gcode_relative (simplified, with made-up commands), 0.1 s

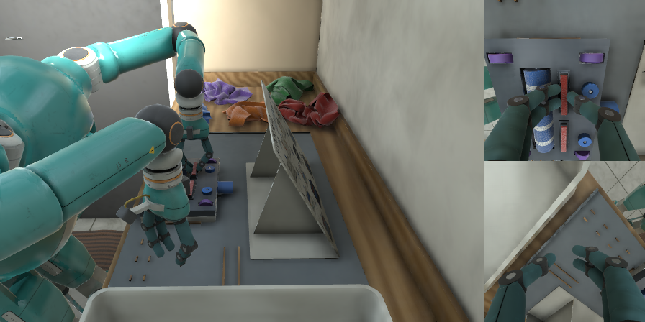R 379 -281 133, 0 0 -100, -73 69 0, 25, tips 0 -22 145, 12 20 146, -12 20 147. L 379 138 65, 0 -1 -100, 100 -6 0, 7, tips 0 12 146, 12 -13 147, -12 -11 146. Base. Camera 490 -807 606, 2 87 -49, 100 -2 0

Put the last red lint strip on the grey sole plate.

T1 G91 G1 X0.0 Y0.0 Z0.0 A0.0 B0.0 C0.0 S25.1
T2 G91 G1 X0.0 Y0.0 Z0.0 A0.0 B0.0 C0.0 S10.5
T2 M100 (index) 0.0 -1.3 0.1
T2 M100 (middle) 0.0 -1.2 -0.1
